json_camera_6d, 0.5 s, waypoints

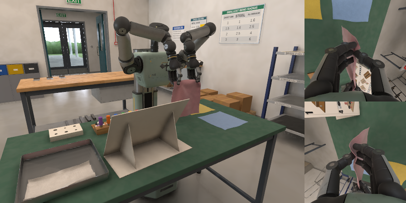R 158 -117 1179, 20 98 -2, -48 12 87, 0, tips 0 -7 143, 23 3 144, 0 10 147, -23 4 144. L 297 -140 1261, 19 98 -2, 46 -11 -88, 0, tips 0 6 142, 23 -6 145, 0 -12 146, -23 -6 145. Base. Camera 537, 0 -95 -30
{"right": {"position": [0.158, -0.117, 1.179], "rotation": [-0.857, 0.162, -0.490, -0.476, 0.116, 0.872], "gripper": 0.000, "thumb": [0.000, -0.007, 0.143], "index": [0.023, 0.003, 0.144], "middle": [0.000, 0.010, 0.147], "ring": [-0.023, 0.004, 0.144]}, "left": {"position": [0.297, -0.140, 1.261], "rotation": [0.864, -0.158, 0.477, 0.465, -0.112, -0.878], "gripper": 0.000, "thumb": [0.000, 0.006, 0.142], "index": [0.023, -0.006, 0.145], "middle": [0.000, -0.012, 0.146], "ring": [-0.023, -0.006, 0.145]}, "base": [0.000, 0.000, 0.000]}

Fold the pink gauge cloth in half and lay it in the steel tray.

{"right": {"position": [0.158, -0.116, 1.179], "rotation": [-0.857, 0.162, -0.490, -0.476, 0.116, 0.872], "gripper": 0.000, "thumb": [0.000, -0.001, 0.141], "index": [0.023, 0.004, 0.145], "middle": [0.000, 0.003, 0.144], "ring": [-0.023, 0.004, 0.144]}, "left": {"position": [0.296, -0.140, 1.260], "rotation": [0.864, -0.152, 0.479, 0.466, -0.117, -0.877], "gripper": 0.000, "thumb": [0.000, 0.003, 0.141], "index": [0.023, -0.007, 0.145], "middle": [0.000, -0.007, 0.144], "ring": [-0.023, -0.006, 0.145]}, "base": [0.000, 0.000, 0.000]}
